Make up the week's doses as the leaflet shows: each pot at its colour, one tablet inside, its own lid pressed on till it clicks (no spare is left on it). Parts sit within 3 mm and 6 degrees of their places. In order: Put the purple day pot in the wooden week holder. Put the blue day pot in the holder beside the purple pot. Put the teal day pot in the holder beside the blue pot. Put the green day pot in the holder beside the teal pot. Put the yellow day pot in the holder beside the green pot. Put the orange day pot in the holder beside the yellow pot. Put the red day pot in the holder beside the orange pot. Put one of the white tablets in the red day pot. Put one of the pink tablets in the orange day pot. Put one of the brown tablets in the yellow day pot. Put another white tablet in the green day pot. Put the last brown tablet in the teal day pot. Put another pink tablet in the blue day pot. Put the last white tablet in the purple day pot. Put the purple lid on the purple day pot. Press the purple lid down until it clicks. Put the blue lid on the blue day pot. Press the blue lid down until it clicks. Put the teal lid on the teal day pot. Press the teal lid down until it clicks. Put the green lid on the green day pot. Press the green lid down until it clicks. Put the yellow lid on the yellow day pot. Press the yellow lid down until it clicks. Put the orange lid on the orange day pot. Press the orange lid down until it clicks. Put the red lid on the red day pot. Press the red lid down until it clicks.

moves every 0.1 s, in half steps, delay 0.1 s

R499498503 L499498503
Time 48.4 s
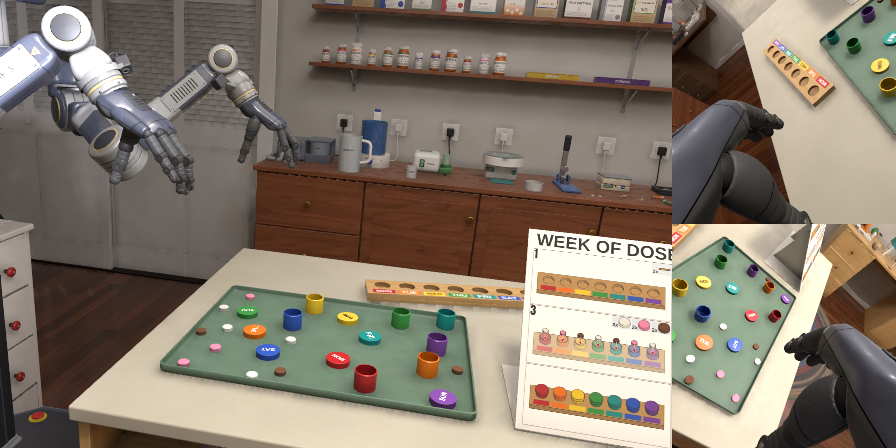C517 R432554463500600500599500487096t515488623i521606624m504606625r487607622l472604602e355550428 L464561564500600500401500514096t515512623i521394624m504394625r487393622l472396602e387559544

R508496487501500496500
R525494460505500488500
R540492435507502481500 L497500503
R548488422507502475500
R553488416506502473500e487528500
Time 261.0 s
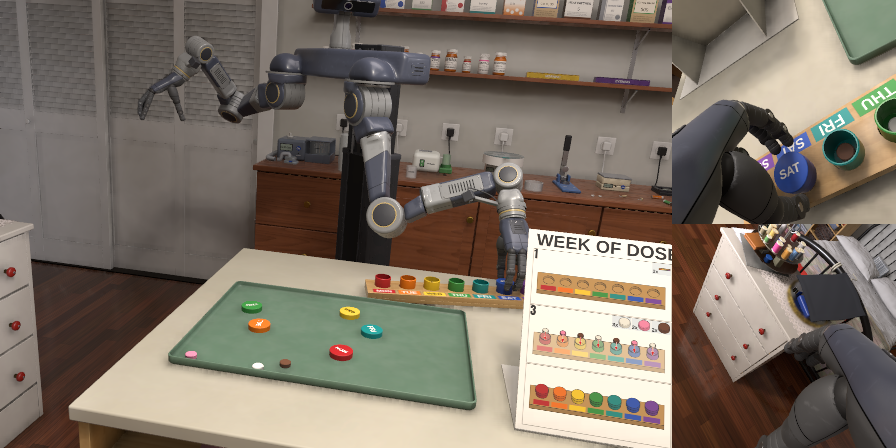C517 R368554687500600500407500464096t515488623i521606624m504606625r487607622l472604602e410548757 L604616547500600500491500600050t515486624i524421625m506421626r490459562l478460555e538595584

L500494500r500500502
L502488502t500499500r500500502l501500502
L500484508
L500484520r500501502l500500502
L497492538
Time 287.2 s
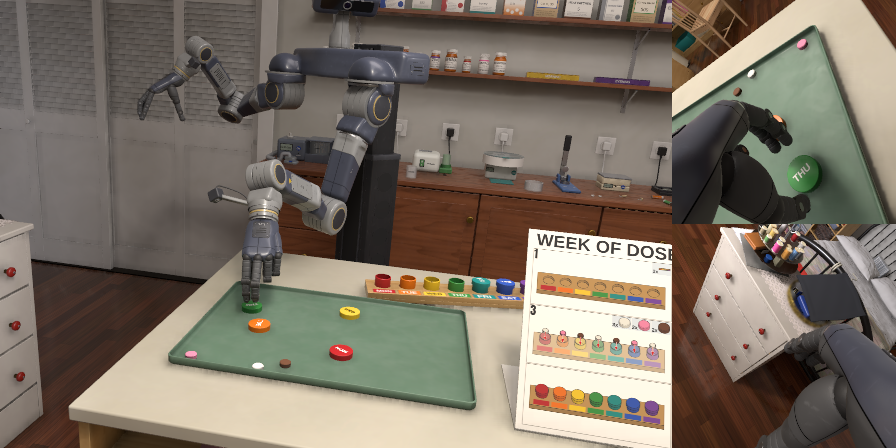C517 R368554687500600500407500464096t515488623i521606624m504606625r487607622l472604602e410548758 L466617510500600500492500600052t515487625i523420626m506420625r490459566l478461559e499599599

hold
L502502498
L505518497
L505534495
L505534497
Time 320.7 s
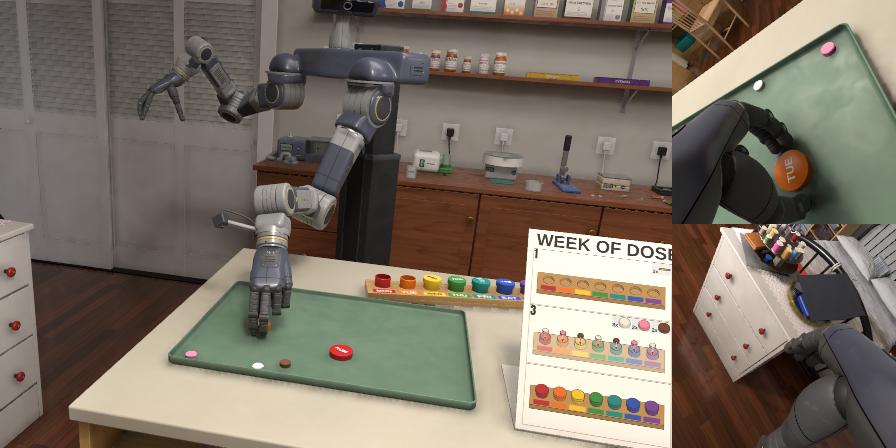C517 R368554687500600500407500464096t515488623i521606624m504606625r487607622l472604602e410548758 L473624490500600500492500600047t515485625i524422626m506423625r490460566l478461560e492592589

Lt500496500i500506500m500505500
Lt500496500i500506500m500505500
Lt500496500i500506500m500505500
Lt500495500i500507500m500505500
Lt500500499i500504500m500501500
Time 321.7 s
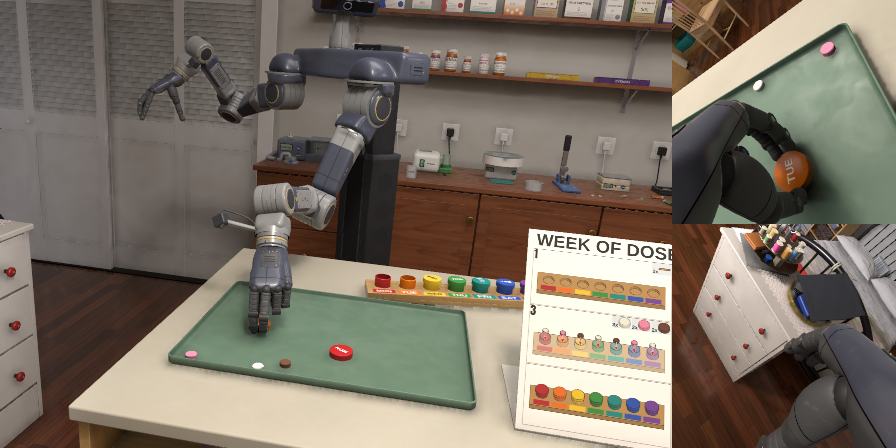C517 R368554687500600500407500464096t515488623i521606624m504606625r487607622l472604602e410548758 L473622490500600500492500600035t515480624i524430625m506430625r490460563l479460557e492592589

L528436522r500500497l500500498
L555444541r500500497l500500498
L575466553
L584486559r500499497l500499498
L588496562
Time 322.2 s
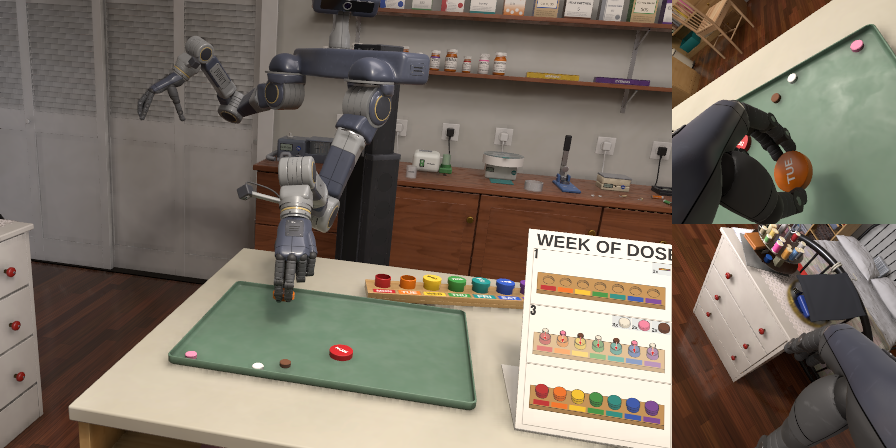C517 R368554687500600500407500464096t515488623i521606624m504606625r487607622l472604602e410548758 L487611501500600499492501600035t515480624i524430625m506430625r490460559l479460554e497597595

L590500564r500499498l500499498
L588502564
L588500562r499499499l500499498
L588500562
L588500564
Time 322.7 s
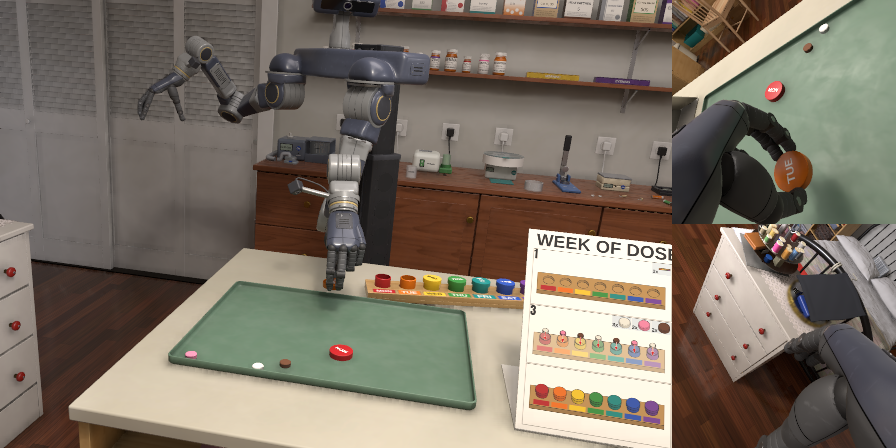C517 R368554687500600500407500464096t515488623i521606624m504606625r487607622l472604602e410548758 L511611518500600499492501600035t515480624i524430625m506430625r490458557l478458551e509603608

L588500564t502485497r500499499
L588500562
L588500562
L586500561
L584500561
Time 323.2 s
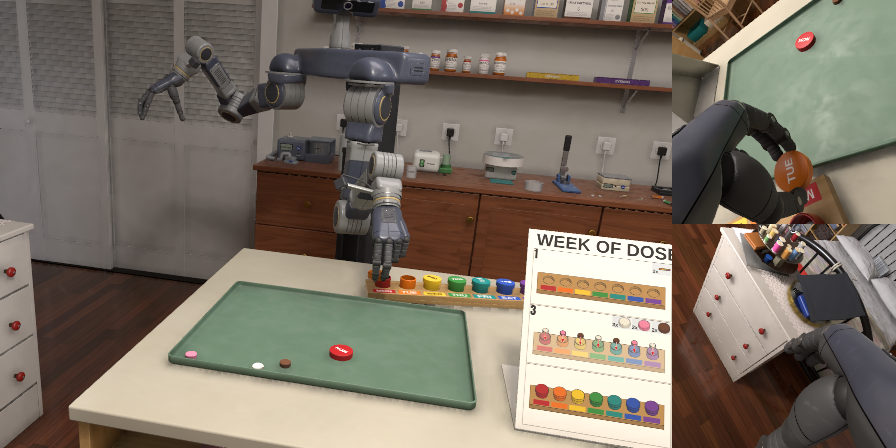C517 R368554687500600500407500464096t515488623i521606624m504606625r487607622l472604602e410548757 L535611535500600499492501600035t516480624i524430625m506430625r490457556l478458551e518605620

L579500556
L563500545
L543502531
L523502517
hold
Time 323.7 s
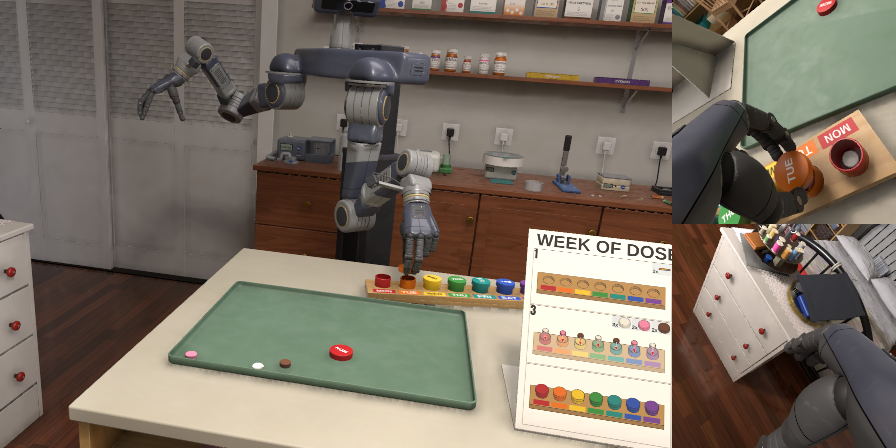C517 R368554687500600500407500464096t515488623i521606624m504606625r487607622l472604602e410548757 L549611545500600499492500600035t516480624i524430625m506430625r490457556l478458551e520605625

L502500500
hold
hold
hold
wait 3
L504506503488500498500e512494553
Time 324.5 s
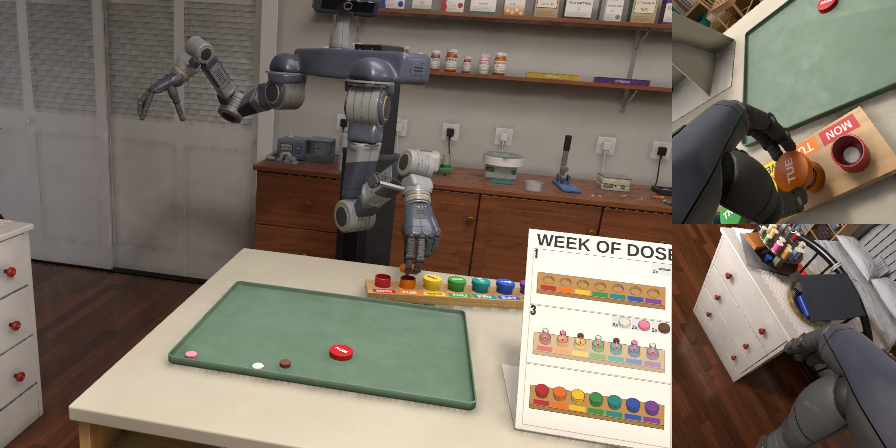C517 R368554687500600500407500464096t515488623i521606624m504606625r487607622l472604602e410548757 L549611545500600500492500600035t516480624i524430625m506430625r490457556l478458551e519605625

L503512507476500497500
L502514513470500498500
L502512513472500499500
L500510508482500501500
L500510500
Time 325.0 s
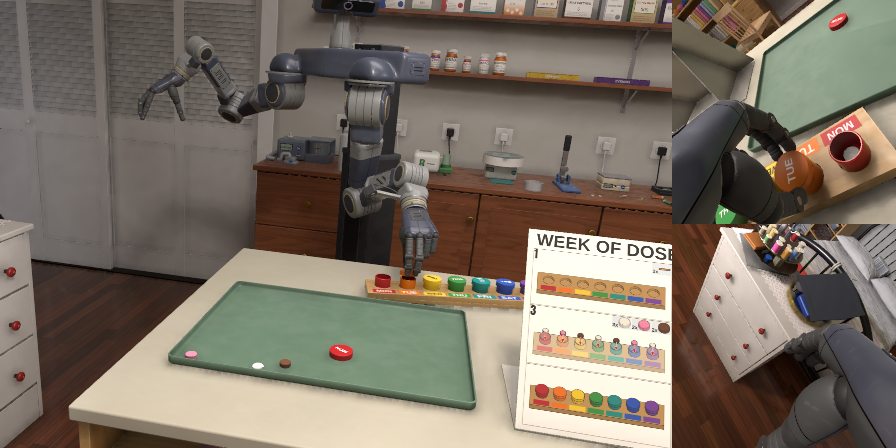C517 R368554687500600500407500464096t515488623i521606624m504606625r487607622l472604602e410548757 L549614547502598478492522597035t516480624i524430625m506430625r490457556l478458551e525598651

L501508494
L503504493502500500500
L503502493510500500500
L503504493522500502500
L503506493530500504500
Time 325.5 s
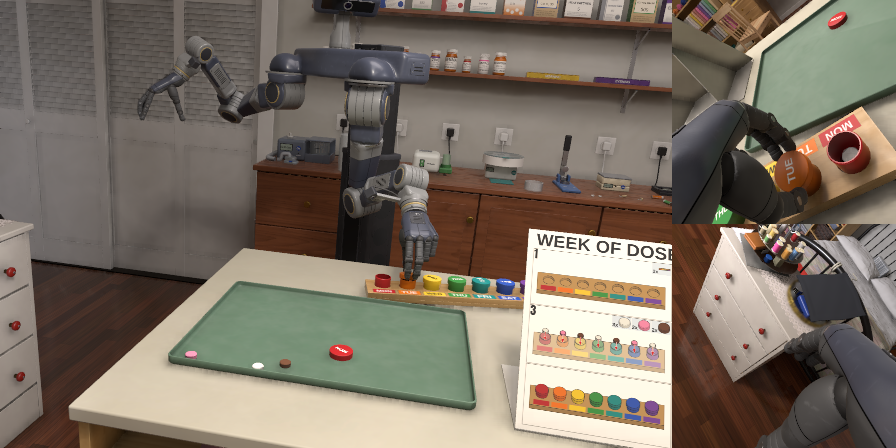C517 R368554687500600500407500464096t515488623i521606624m504606625r487607622l472604602e410548757 L549615545501599486492514599035t516480624i524430625m506430625r490457556l478458551e524601643

L503506494530500502500
L501504496518500501500
hold
L504500503502500500500
hold
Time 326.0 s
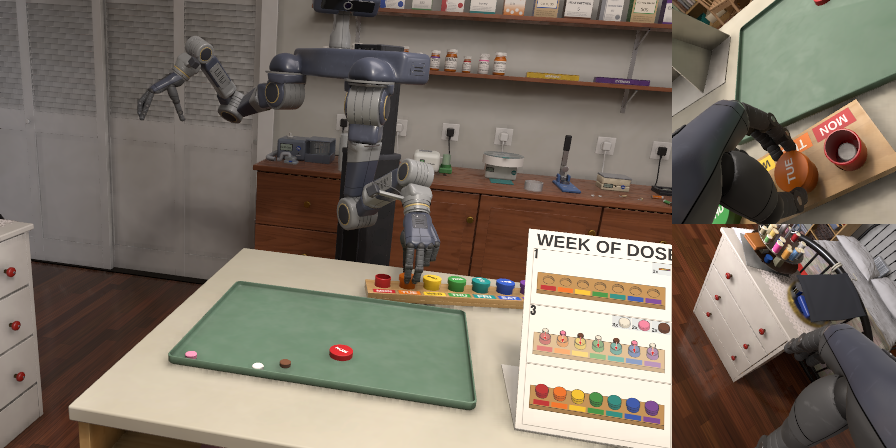C517 R368554687500600500407500464096t515488623i521606624m504606625r487607622l472604602e410548757 L549616545500600500492500600035t516480624i524430625m506430625r490457556l478458551e521604630

L502500500
hold
hold
Lt500493499i499504499m500503499
Lt500499500i500501500m500501500
Lt500501500i500499500m500498500
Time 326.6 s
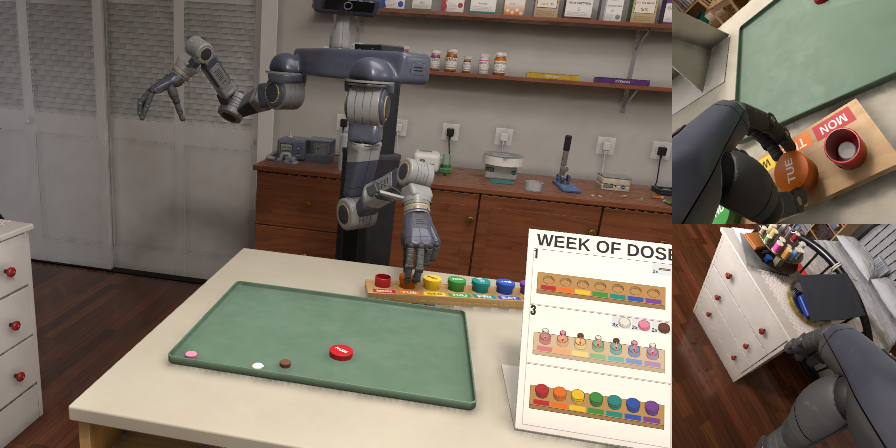C517 R368554687500600500407500464096t515488623i521606624m504606625r487607622l472604602e410548757 L549616545500600500492500600035t515480624i524430625m506430625r490457556l478458551e521604630

Lt500502500i500497500m500497500
Lt500503500i500496500m500496500
Lt500506500i500492500m500493500r500501502l500501501
Lt500503500r500503503l501502505
Lm500496500r500502506l500501503
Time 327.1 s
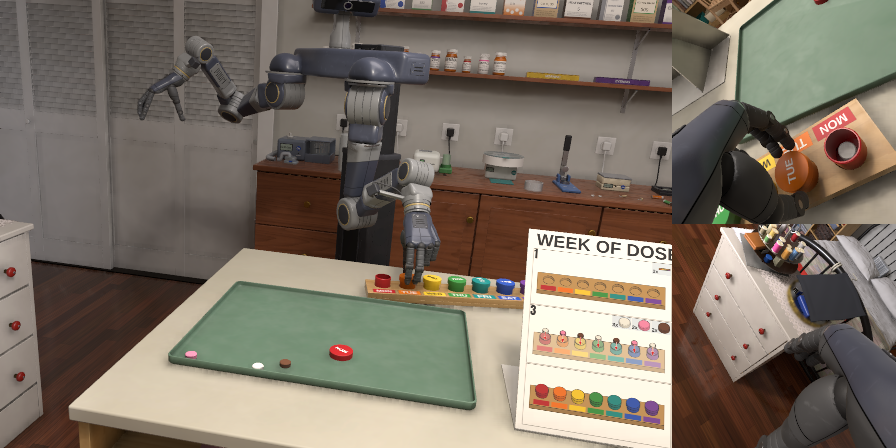C517 R368554687500600500407500464096t515488623i521606624m504606625r487607622l472604602e410548757 L549616545500600500492500600048t515486624i524423626m507423625r490458557l478459552e521604630

Lr500501504l501501505
Ll501501504
L502496500i499500500r500500502l501501504
L502492500r500500502l500500502
L503486505r500500502
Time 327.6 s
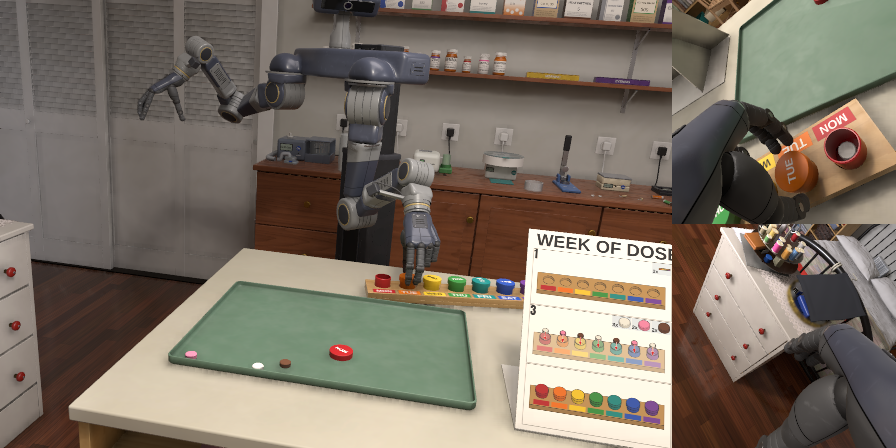C517 R368554687500600500407500464096t515488623i521606624m504606625r487607622l472604602e410548757 L549615545500600500492500600050t515486624i524420625m507421625r490460563l479461558e521604629

L502484513r500500502l500500501
L499488528r500500502
L498496544
L496506540
L498518522
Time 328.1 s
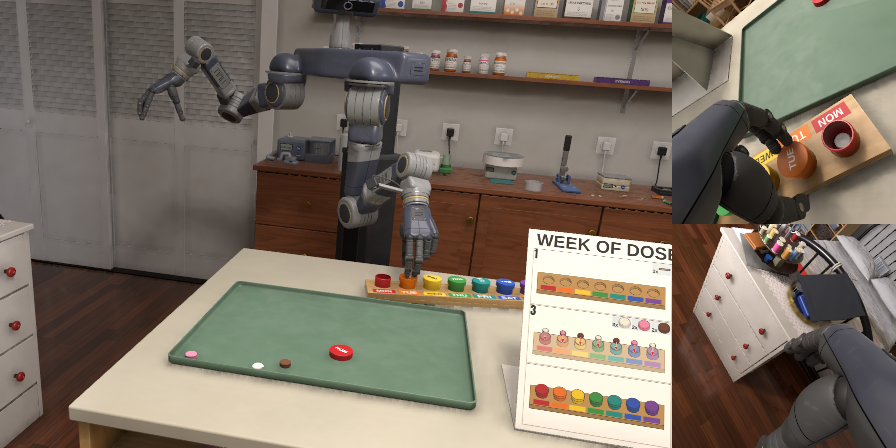C517 R368554687500600500407500464096t515488623i521606624m504606625r487607622l472604602e410548757 L548613552500600500492500600050t515486624i523420625m507421625r490460566l478461560e523602639

L501526506
L502534502
L501542504
L503544505m500499502
L503538505i501500501m500498502
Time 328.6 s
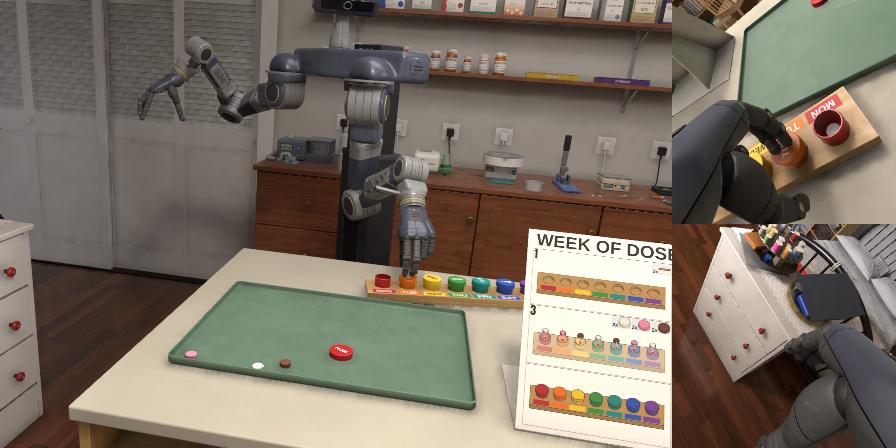C517 R368554688500600500407500464096t515488623i521606624m504606625r487607622l472604602e410548757 L548615553501600495492505599050t515486624i523421625m506422624r490460566l478461560e525600646

L504524503
L504510501m500498503
L502496500i501500501
L503490482m500497502
L507494452
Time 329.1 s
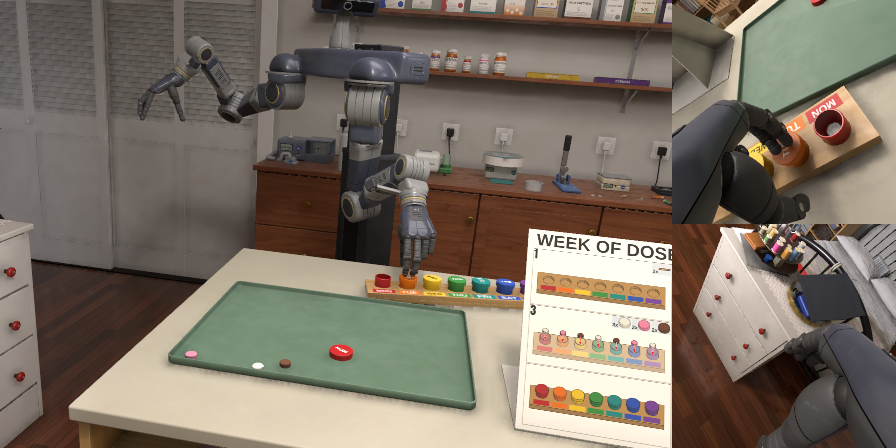C517 R368554686500600500407500464096t515488623i521606624m504606625r487607622l472604602e410548757 L548614553500600499492501600050t515486624i524421626m506421626r490460566l478461560e523603638

L506502448m500500499
L504510470m500501499
L503514493
L502514502
L502512502
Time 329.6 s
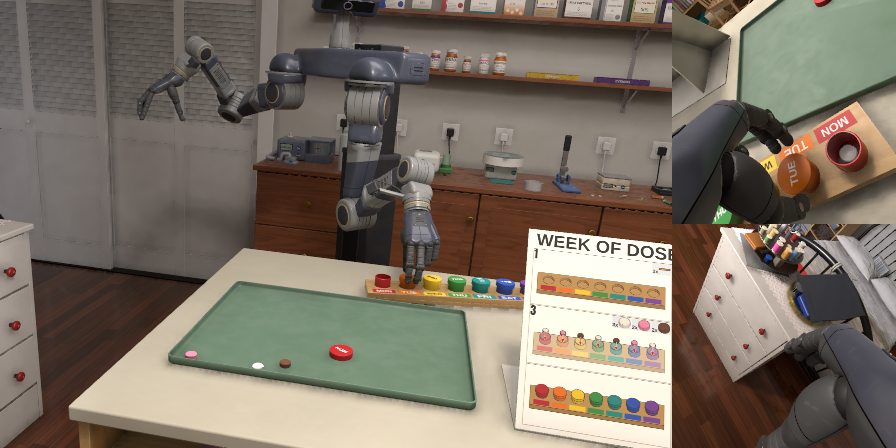C517 R368554687500600500407500464096t515488623i521606624m504606625r487607622l472604602e410548757 L549616545500600500492500600051t515486624i524421626m506420626r490460566l478461560e521604630

hold
hold
hold
hold
Lt500495500i500506499m500506499
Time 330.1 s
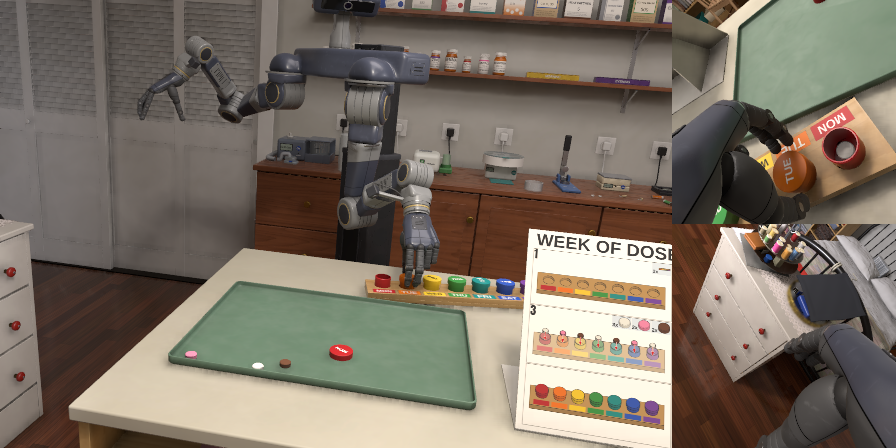C517 R368554687500600500407500464096t515488623i521606624m504606625r487607622l472604602e410548757 L549617545500600500492500600051t515486624i524421626m506420626r490460566l478461560e521604631

hold
Lt500495500i500506500m500506500
Lt500496500i500504500m500505500
Lt500496500i500504500m500505500
Lt500501500i500505500m500505500
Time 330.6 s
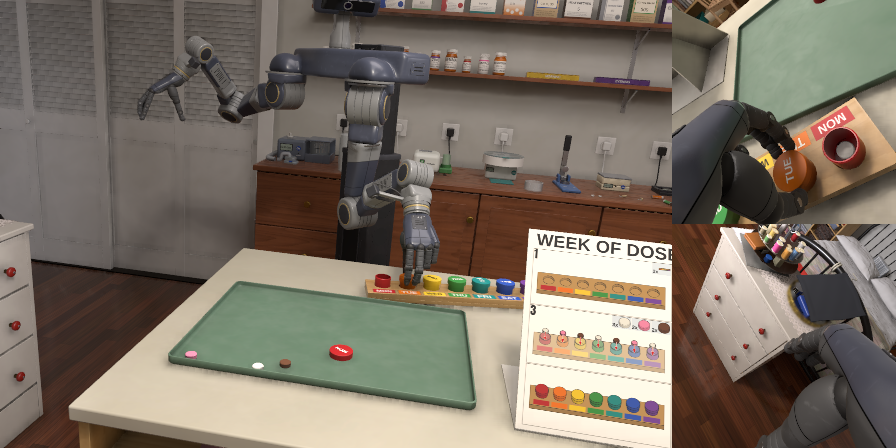C517 R368554687500600500407500464096t515488623i521606624m504606625r487607622l472604602e410548757 L549617545500600500492500600037t515481625i524428625m506428625r490460566l478461560e521604631

Lt500498500i499501500m500501500
Lt500492499i499502500m500502499r500500499l501500499
Lt501486497i499503499m500503498r500500497l501500497
hold
L502496500t500487497i499507498m500507498r500500497l501500497
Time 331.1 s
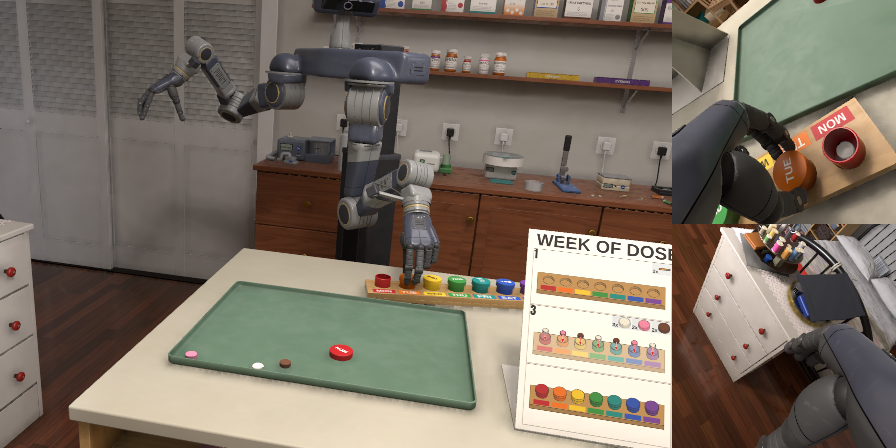C517 R368554687500600500407500464096t515488623i521606624m504606625r487607622l472604602e410548757 L549617545500600500492500600035t516479624i524429626m506429625r490460563l479461557e521604631

L502492500t500488498r500500497
L502486500l500500498
L502482500r500500497l500500498
L502484500
L502490500r500499497l500499498
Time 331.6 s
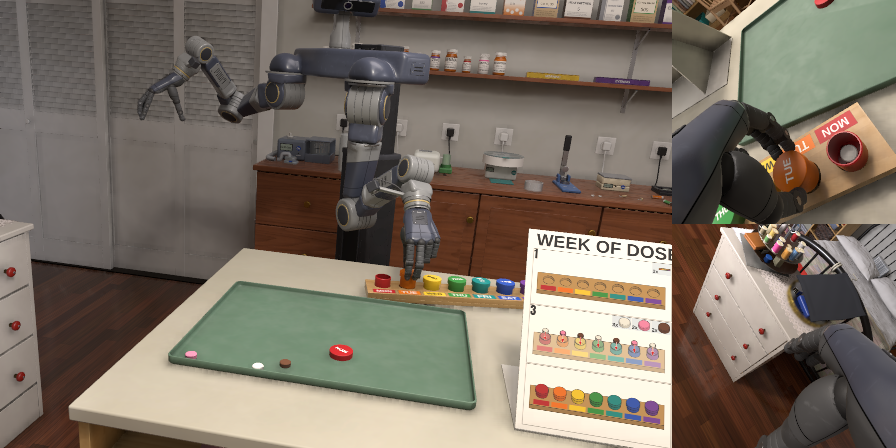C517 R368554687500600500407500464096t515488623i521606624m504606625r487607622l472604602e410548757 L549613545500600500492500600035t515480624i524430625m506430625r490460559l479461554e520605627

L502494500
hold
Lr500499499l500499498
hold
hold
L502504502i500506499r499499499
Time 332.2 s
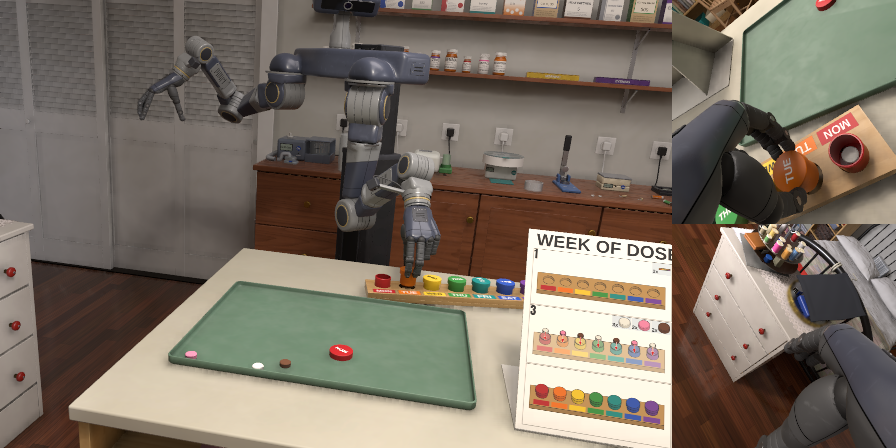C517 R368554687500600500407500464096t515488623i521606624m504606625r487607622l472604602e410548757 L549612545500600500492500600035t515480624i524430625m506430625r490459557l478459551e520605626

L502506502
L502510502
L502514500
L502518500
L502518500
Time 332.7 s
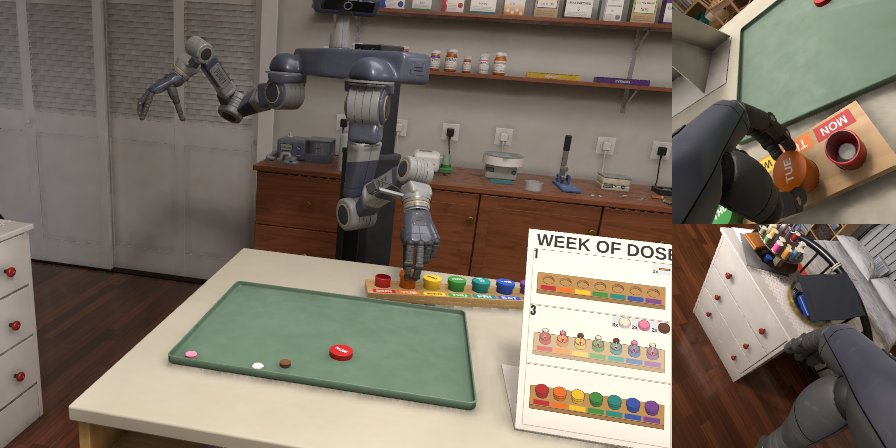C517 R368554687500600500407500464096t515488623i521606624m504606625r487607622l472604602e410548757 L549616545500600500492500600035t515480624i524430625m506430625r490458556l478459551e521604630

hold
L502504500
hold
hold
L502500500t501491499i499504499m500505499r500499500
Lt500497500i500501500m500502500
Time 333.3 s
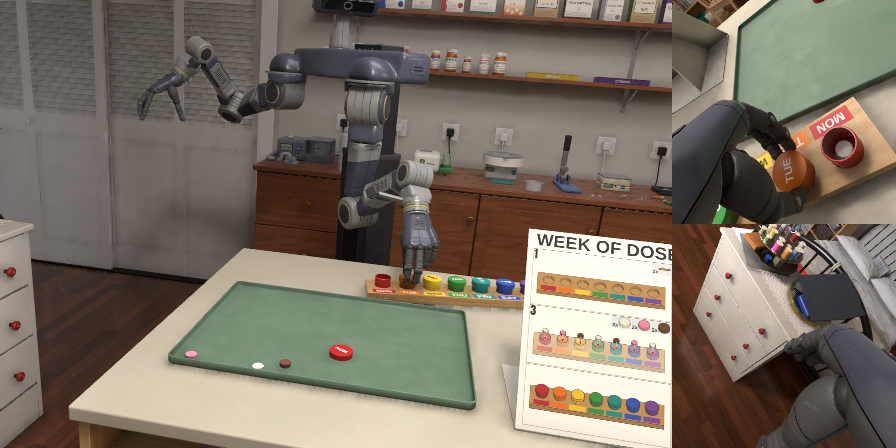C517 R368554687500600500407500464096t515488623i521606624m504606625r487607622l472604602e410548757 L549617545500600500492500600036t515480624i524430625m506429625r490458556l478459551e522604631

Lt500501500i500499500m500499500r500501500
Lt500502500i500498500m500498500r500501500
Lt500503500i500497500m500497500
Lt500504500i500496500m500496500
Lt500505500i500493500m500493500r500500503l500500503
Lt500503500m500494500r500501503l500501503
Li499496500r500501507l501502506
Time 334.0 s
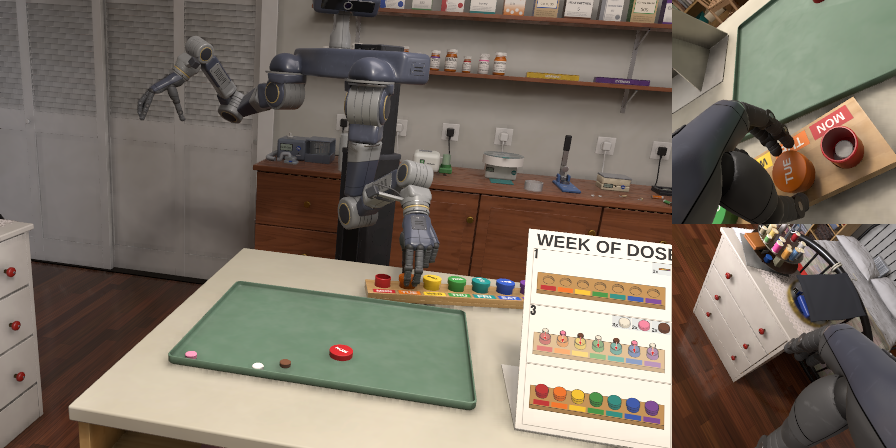C517 R368554687500600500407500464096t515488623i521606624m504606625r487607622l472604602e410548757 L549617545500600500492500600050t515486624i524422625m506421625r490459559l478459553e522604632

hold
L500496498r500500504l500500503
L496478487r500500502l500500502
L487462471r500500502
L474468444
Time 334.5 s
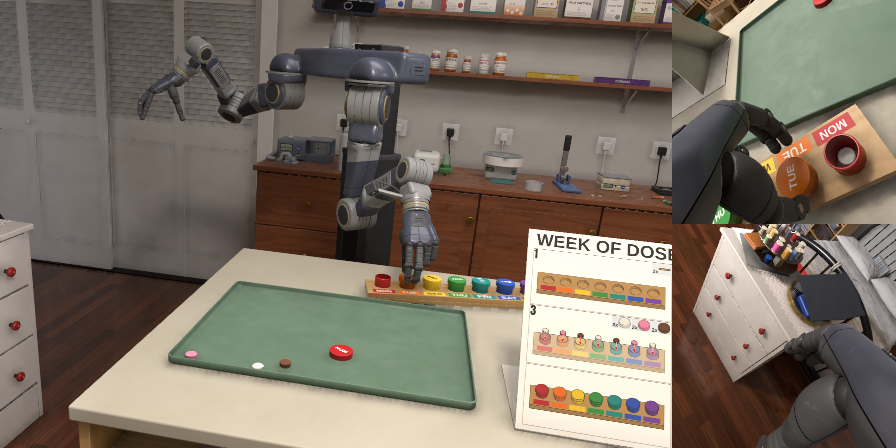C517 R368554687500600500407500464096t515488623i521606624m504606625r487607622l472604602e410548757 L547613542500600500492500600052t515487624i523420625m506420625r490460565l478461559e519605624

L464482422l501500501
L458492411
L458496409
L458498409
L458500411
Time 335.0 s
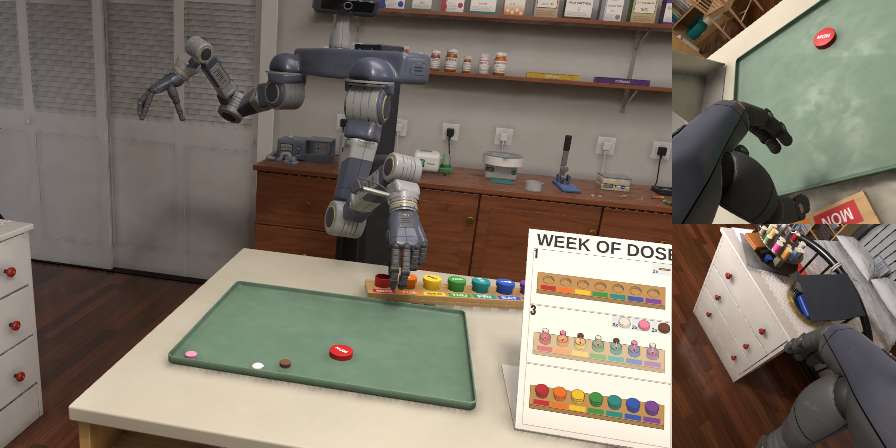C517 R368554687500600500407500464096t515488623i521606624m504606625r487607622l472604602e410548758 L536610518500600501492499600052t515487624i523420625m506420625r490460566l479461559e511602602

L456500410
L456498408498498500500
L458498409
L458500411
L458500411
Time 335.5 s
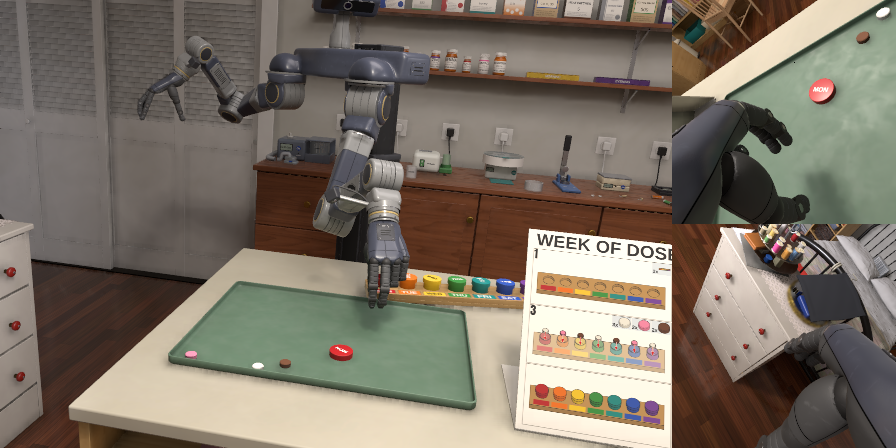C517 R368554687500600500407500464096t515488623i521606624m504606625r487607622l472604602e410548758 L523610493500600501491499600052t515487624i523420625m506420625r490460566l479461559e504594584

L458502411
L460508413
L462516420
L473530440
L484538464
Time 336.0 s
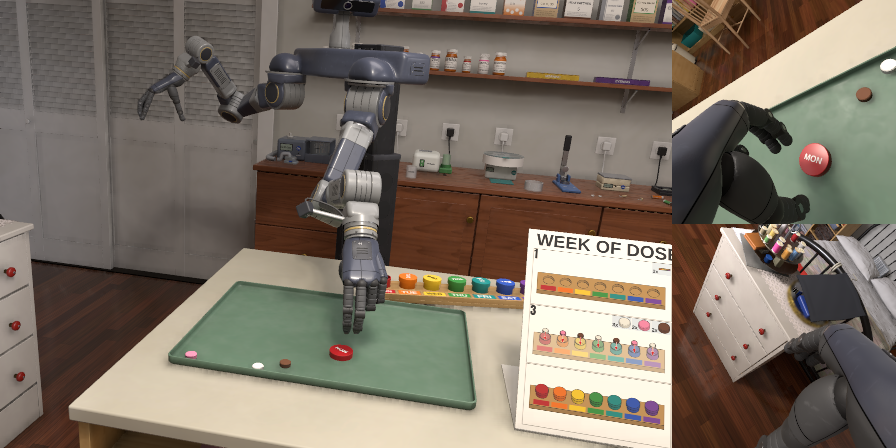C517 R368554687500600500407500464096t515488623i521606624m504606625r487607622l472604602e410548758 L513614471500600501491499600052t515487624i523420625m506420625r490460566l479461559e502584570

L494528487
hold
hold
hold
L500518502
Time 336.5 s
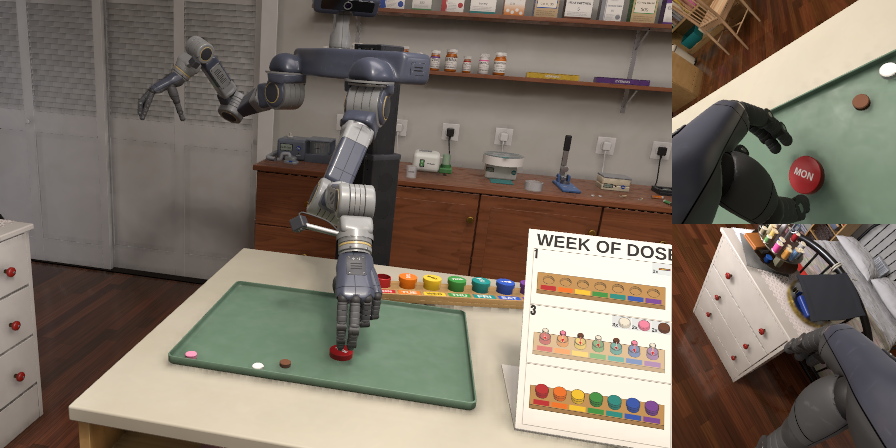C517 R368554687500600500407500464096t515488623i521606624m504606625r487607622l472604602e410548758 L512617469500600500491500600052t515487624i523420625m506420625r490460566l479461559e502584570

L500534502
L502536502
L502526500
L502512500
L502502502
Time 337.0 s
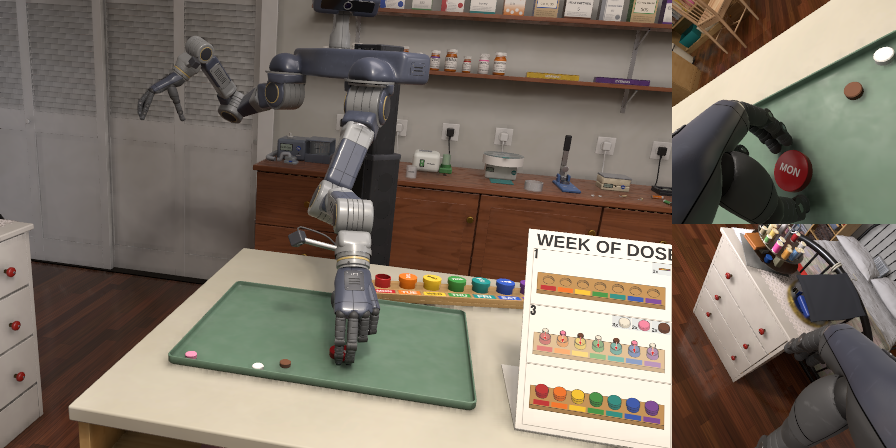C517 R368554687500600500407500464096t515488623i521606624m504606625r487607622l472604602e410548758 L511624469500600500491500600052t515487624i523420625m506420625r490460566l479461559e503585571

Lm500499500
hold
Lt500496500i500504500m500504500
Lt500495500i500505500m500505500
Li500505500
Lt500495500i500505500m500505500
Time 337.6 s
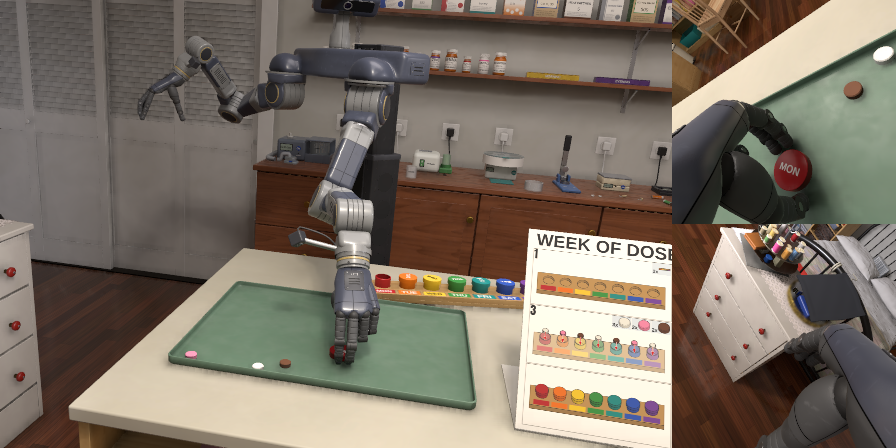C517 R368554687500600500407500464096t515488623i521606624m504606625r487607622l472604602e410548758 L511624469500600500491500600045t515484624i523424625m506424625r490460566l479461559e503585572

Li500505500m500505500
Lt500495500i500505500m500505500
Lt500495500i500505500m500505500
Lt500499500i500501500m500505500
Lt500495499i500501499m500501499
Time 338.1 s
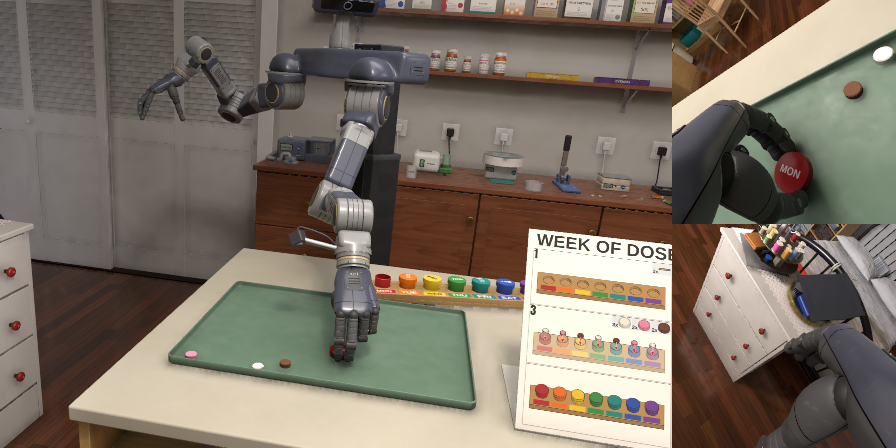C517 R368554687500600500407500464096t515488623i521606624m504606625r487607622l472604602e410548758 L511624469500600500491500600037t515482625i524430625m506431625r490460566l479461559e503585572

Lt501489498i500504499m500502499r500500498l500500498
Lt501484497i499506499m500505498r500500497
Lt501484497i499507499r500500497l501500497
L502496500i499508498m500507498r500500497
L502476500r500500497l501500498
L503450505r500500497l500500498
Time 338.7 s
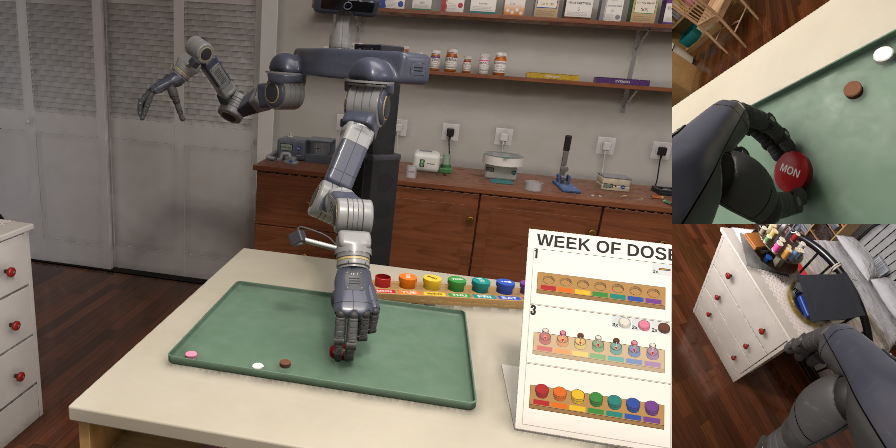C517 R368554687500600500407500464096t515488623i521606624m504606625r487607622l472604602e410548758 L512623469500600500491500600035t515480624i524430625m507430625r490460561l479461556e503585571

L510438530r500500497l500500498
L517442560
L525464582i499507499m499507498r500499497l500499498
L529484593
L532496598
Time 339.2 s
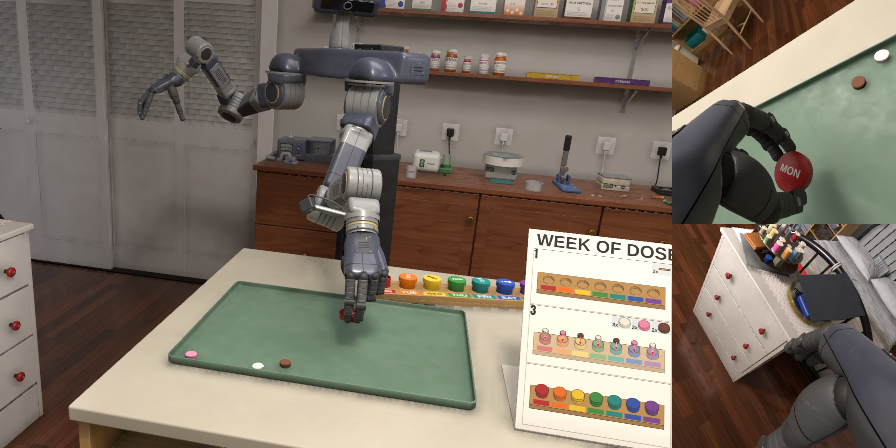C517 R368554687500600500407500464096t515488623i521606624m504606625r487607622l472604602e410548758 L516611486500600499491501600035t515480624i524430625m506430625r490459557l479460552e502592581

L532500600t502485497i499508498r500499499l500499499
L532502600
L532502600
L532502600r499499499l500499499
L532502600
